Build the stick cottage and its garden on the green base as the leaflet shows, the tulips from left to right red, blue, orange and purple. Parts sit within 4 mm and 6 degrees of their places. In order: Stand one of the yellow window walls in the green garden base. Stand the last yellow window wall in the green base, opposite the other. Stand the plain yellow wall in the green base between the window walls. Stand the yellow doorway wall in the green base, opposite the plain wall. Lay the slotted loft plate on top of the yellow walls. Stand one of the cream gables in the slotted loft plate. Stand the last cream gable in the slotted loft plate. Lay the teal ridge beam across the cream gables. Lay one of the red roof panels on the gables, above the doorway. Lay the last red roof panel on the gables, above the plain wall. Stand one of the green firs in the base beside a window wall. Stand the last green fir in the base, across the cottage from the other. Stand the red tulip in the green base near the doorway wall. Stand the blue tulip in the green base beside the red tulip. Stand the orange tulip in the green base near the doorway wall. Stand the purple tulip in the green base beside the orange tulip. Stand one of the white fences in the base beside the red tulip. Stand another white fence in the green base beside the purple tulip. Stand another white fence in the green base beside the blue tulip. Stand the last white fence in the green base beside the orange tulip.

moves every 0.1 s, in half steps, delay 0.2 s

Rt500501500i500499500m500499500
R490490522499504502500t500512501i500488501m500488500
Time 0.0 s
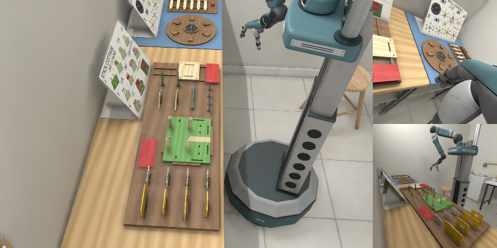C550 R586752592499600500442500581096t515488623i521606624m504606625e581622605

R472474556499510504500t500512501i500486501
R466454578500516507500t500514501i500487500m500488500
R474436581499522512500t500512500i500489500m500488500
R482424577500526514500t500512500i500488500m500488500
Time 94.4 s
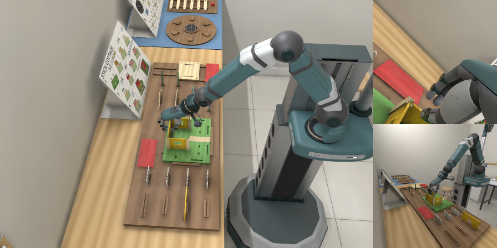C550 R491777473490599505401489509016t515532624i522562626m504562625e586664463

B567500500
B567500500
B564500500
R499498502 B559500500
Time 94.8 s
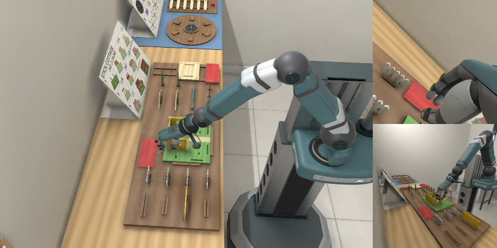C550 R490777447490599505401489509016t515532624i522562626m504562625e584664437

B551500500
B541500501
B530500501
B517500500
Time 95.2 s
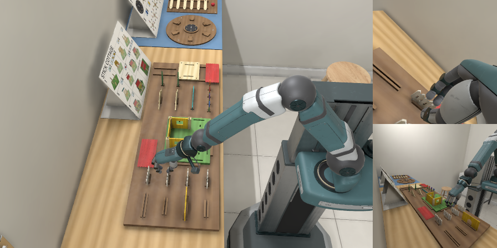C550 R488777422490599505401489509016t515532624i522562626m504562625e583664412

hold
hold
hold
hold
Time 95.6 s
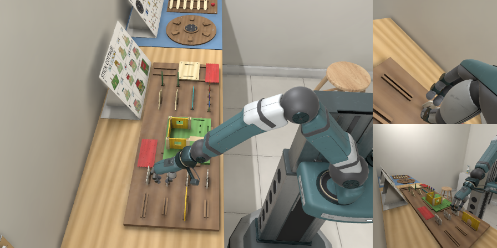C550 R487777414490599505401489509016t515532624i522562626m504562625e583664404

R501500498
R513502492498500499500
R543510469497498493500
R580516443493496488500
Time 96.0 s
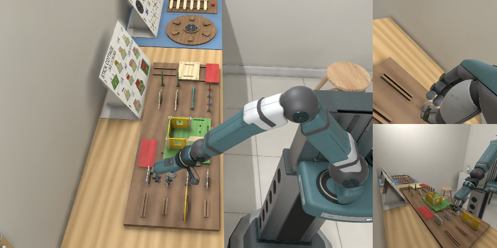C550 R488777414490599505401489509016t515532624i522562626m504562625e583664404

R598518434493496486500
R586516445495496487500
R550510469
hold
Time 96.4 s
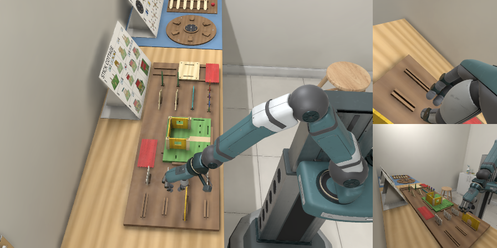C550 R499779406495600502400495508016t515532624i522562626m504562625e588660401

hold
R499504497
R502522497
R504542498
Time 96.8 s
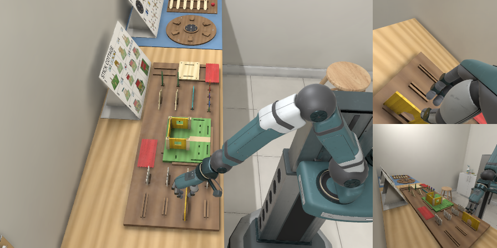C550 R508781401499600500400499506016t515532624i522562626m504562625e590658399

R503550499
R501546498500500500500
R501528498
hold
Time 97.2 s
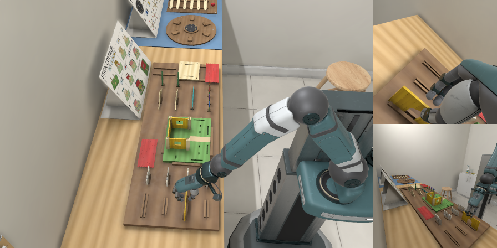C550 R509788401500600500400500506016t515532624i522562626m504562625e586661399

R500500500
hold
Rt500504500i500495500m500495500
hold
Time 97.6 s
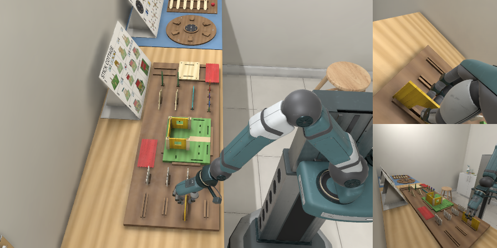C550 R509792400500600500400500506016t515532624i522562626m504562625e583664400

Ri500494500m500495500
Rt500503501i500494500m500495500
Rt500503501i500494500m500495500
Rt500504500i500495500m500495500
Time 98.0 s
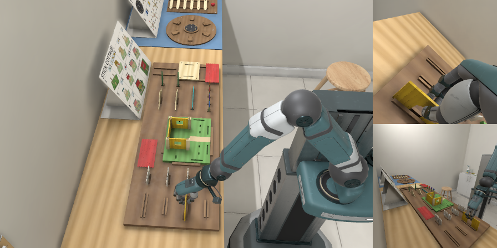C550 R509792400500600500400500506006t515535624i522557626m504557625e583664400

R500498500t500502499i499498499m500499499
R500484500t500507498i499496498m500499499
R502466501t501511496i499493497m500498498
R509436501t502515495i500494497m500497498
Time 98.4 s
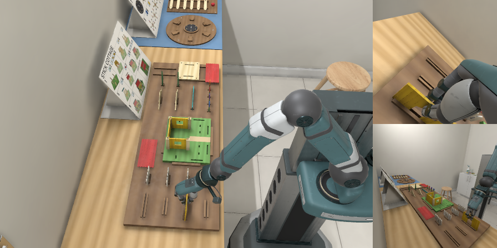C550 R509791400500600500400500506002t515536625i522553626m504553626e583663400

R514412500i500496497
R518396498t502513496
R520400499t502513496i499494497
R513436499t502511496m500496498
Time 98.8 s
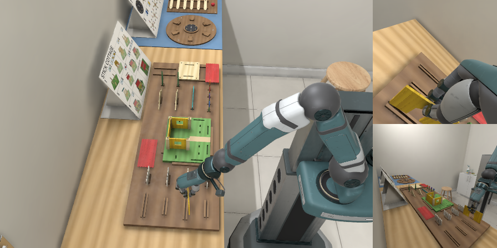C550 R510777401499600500400499506000t515538624i522552626m504554625e593657399

R504476501
hold
hold
hold
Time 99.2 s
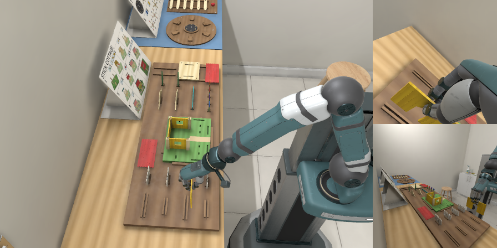C550 R513766400500600500400500506000t515539624i521553626m504554625e604651398

B494500499
B483500499
B469500500
B457500500
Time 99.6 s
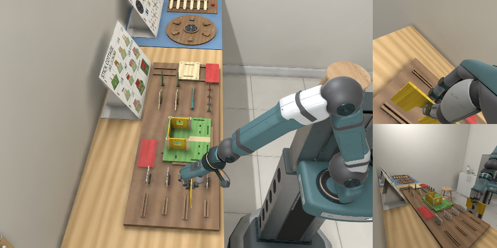C550 R513766402500600501400500506000t515539624i521553626m504554625e604651399

B448500499
B441500499
R500498500 B436500499
B432500499
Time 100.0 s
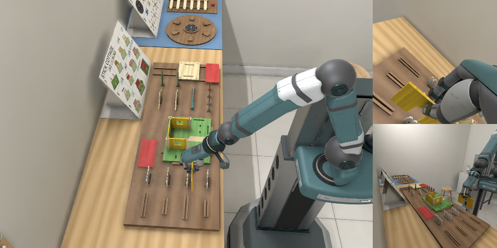C550 R514766421500600500400500506000t515539624i521553626m504554625e605651415

B433500499
B436500499
B441500499
B449500499
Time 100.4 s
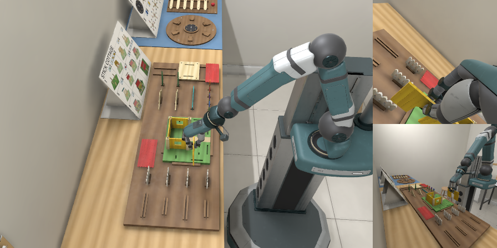C550 R516766449500600500400500507000t515539624i521553626m504554625e607651443

B459500499
B472500499
B485500500
hold
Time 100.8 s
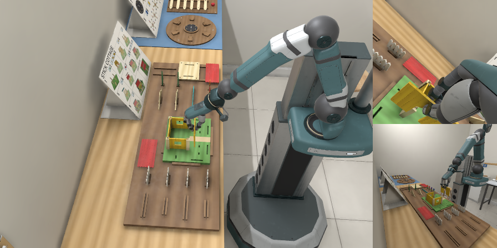C550 R517766469500600500400500507000t515539624i521553626m504554625e608651464

hold
hold
hold
R498500503
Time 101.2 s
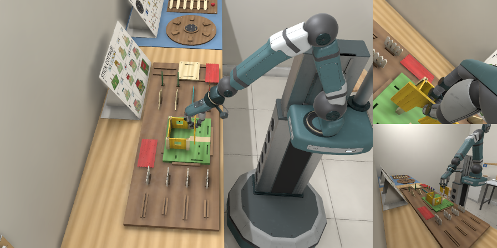C550 R517766471500600500400500507000t515539624i521553626m504554625e609651468

R489500519503500502500
R472500551508502506500t501510497i499491496m501495498
R467500567510502507500
R479502549508502506500
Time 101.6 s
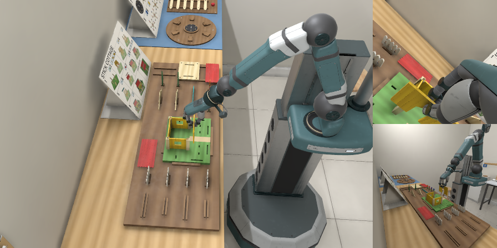C550 R515766474499600502400499507000t515539624i521553626m504554625e608651469

R494500520
R501500506502500501500
hold
R499500502
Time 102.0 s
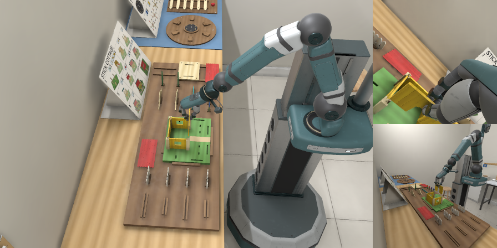C550 R511766482496600506400495508000t515538624i521552625m505553625e605653471

hold
R500500500
R499506504498502499500t501511496i499493497
R497512508497504498500
R498514506
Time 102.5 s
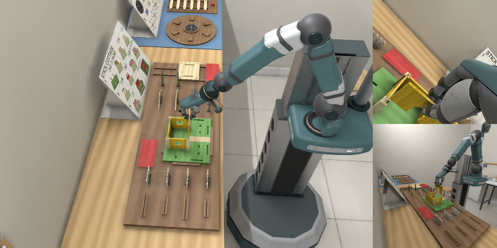C550 R511766482496600506400495508000t515538624i521552625m505553625e605653471

R499512502
R500506500500500500500
hold
hold
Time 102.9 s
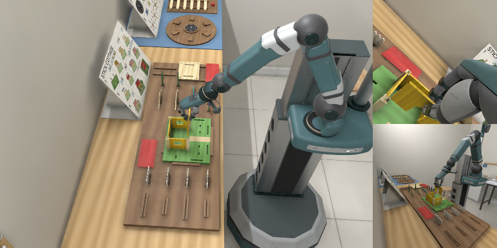C550 R511768483497600505401496510000t515538624i521552625m505553625e603654472

R501506498503496499500
R502510497504494501500
R501514498
R500512500502498501500
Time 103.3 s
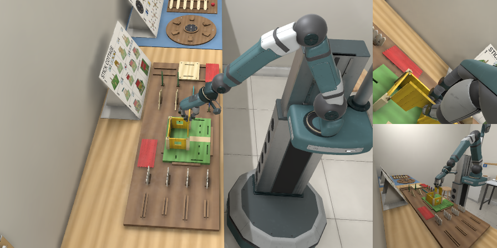C550 R511769483497600506400496508000t515538624i521552625m505553625e602654472

R501508498
R499504497
R499506497
R500510500
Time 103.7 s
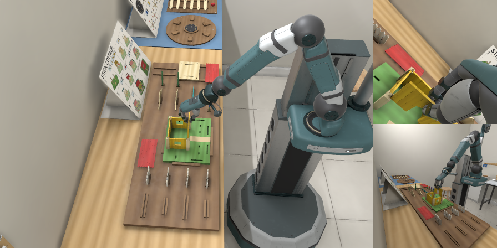C550 R511771483496600507400496506000t515538624i521552625m505553625e601655472

hold
R500504500
hold
hold
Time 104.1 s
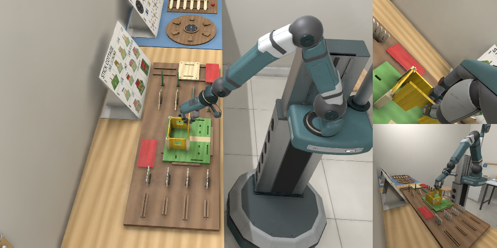C550 R511773482496600507400496506000t515538624i521552625m505553625e600655472

R502504501
R501510503
R501518503
R501522503
R501532503
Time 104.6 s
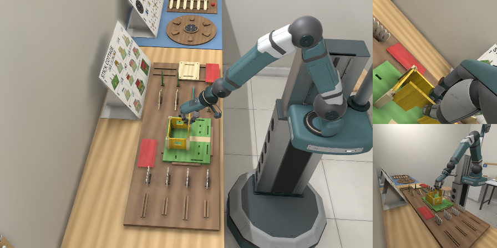C550 R511774483496600507400496506000t515538624i521552625m505553625e599656472

R500542500
R500548500
R500546500
R500534500
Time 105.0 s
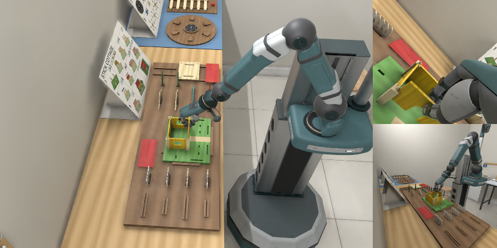C550 R511779483496600507400496507000t515538624i521552625m505553625e594659473

R500522500
hold
hold
hold
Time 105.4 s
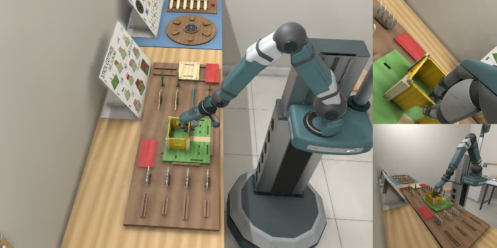C550 R511788483496600507400496506000t515538624i521552625m505553625e589662474

hold
Rt500508498i500495498m500496498
Rt500503499i500498499m500499499
Rt500499500i500501500m500501500
Rt500497500i500503500m500503500
Rt500495500i500505500m500505500
Rt500493500i500509500m500508500
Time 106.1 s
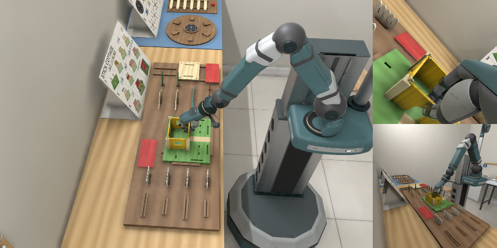C550 R511788483496600507400496506002t515537624i521553625m505554625e589662474

Rt500496500i500507500
hold
R500498500
R500480500m499500500
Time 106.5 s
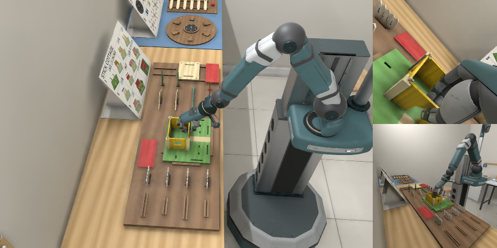C550 R511788483496600507400496506014t515532624i521560625m505560625e589662474

R500460500
R493444503496506499500
R488444504493510500500
R489464502
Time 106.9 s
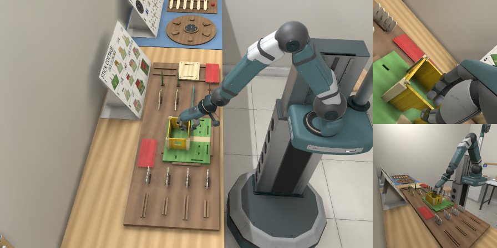C550 R511784483496600507400495506017t515531624i521563625m504562625e592660473

R496486499498502499500
hold
R500500500
hold
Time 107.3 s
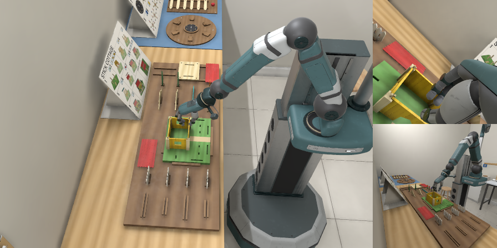C550 R509777483496600504401496511017t515531624i521563625m504562625e596657473

hold
hold
R501502503
hold
R500500500
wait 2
Rt500498501i500504501m500501501
Rt500483503i501521501m500512502
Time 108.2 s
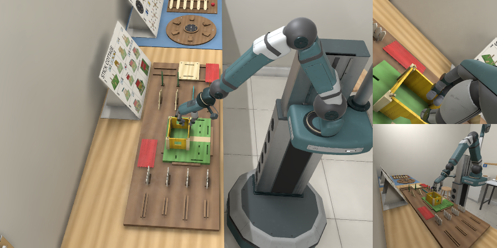C550 R509777483497600504401496511017t515531624i521563625m504562625e596658473

Rt500460499i501539497m500535499
Rt500445487i500552487m500554490
Rt498453482i499543483m500551483
Rt498472484
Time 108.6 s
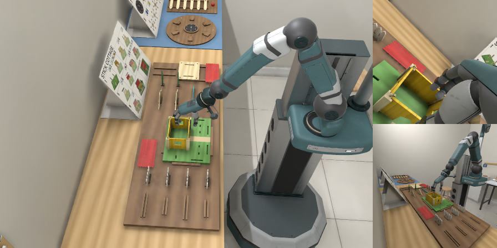C550 R509777483497600504401496511071t515503626i522593625m504587626e596658473

Rt501488489i500512491m501515490
Rt502495495
hold
B498500500
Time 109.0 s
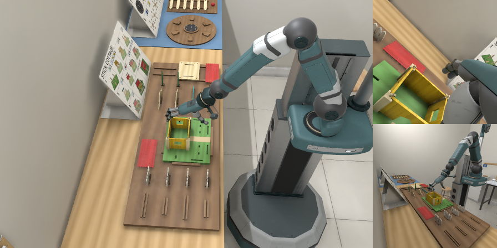C550 R509777483497600504401496511096t514465607i521628608m504629609e596658473

B492500500
B484500500
B475500500
B466500500
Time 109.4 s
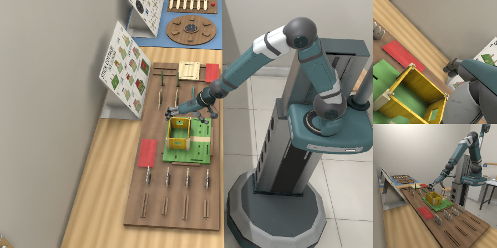C550 R509777485497600504401496511096t515464607i521629607m504630608e596658474

B458500500
B451500500
B445500500
B439500501
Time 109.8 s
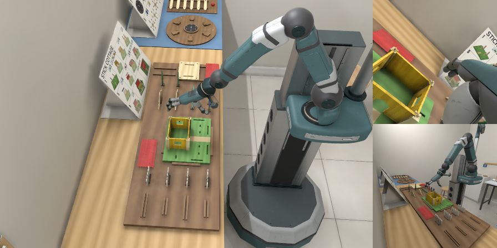C550 R510777498497600504401496511096t515464607i521629607m504630608e597658487

B435500501
B431500501
B428500500
B426500500
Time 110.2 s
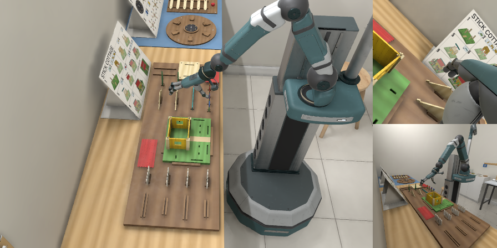C550 R512777522497600504401496511096t515464607i521629607m504630608e599658512

B426500500
B427500501
B429500501
B432500501
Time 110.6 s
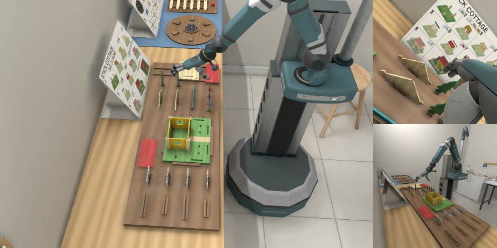C550 R514777552497600504401496511096t515464607i521629607m504630608e601658542

B436500500
B441500500
B447500500
B453500500
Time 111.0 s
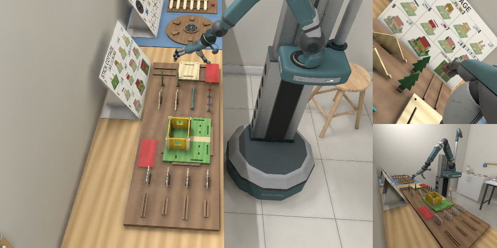C550 R516777584497600504401496511096t515464607i521629607m504630608e602658570

B460500500
B469500500
B477500501
B486500500
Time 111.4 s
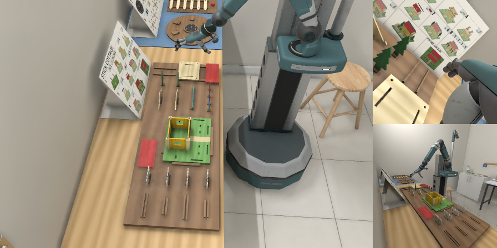C550 R517777602497600504401496511096t515464607i521629607m504630608e604658590

hold
hold
hold
hold
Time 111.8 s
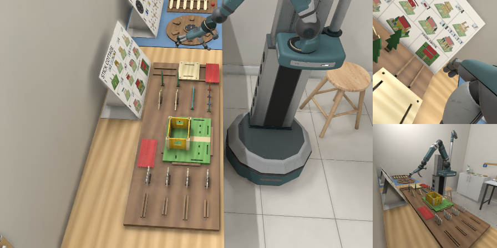C550 R517777607497600504401496511096t515464607i521629607m504630608e604658597

hold
R498506496
R491526484498498499500
R482556466497496501500
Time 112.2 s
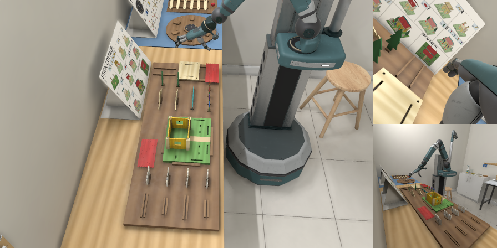C550 R517777607497600504401496511096t515464607i521629607m504630608e604658597

R478580451494496501500
R482582449494496501500
R490558464
R498526482
